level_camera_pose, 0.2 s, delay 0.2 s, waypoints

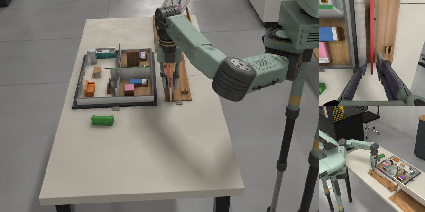R 12 773 1286, 0 100 0, 100 0 4, 24. Camera 838, -2 56 83, 100 3 0
R503693572500600500600500504024

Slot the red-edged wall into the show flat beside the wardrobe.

R503698572500600500600500504024
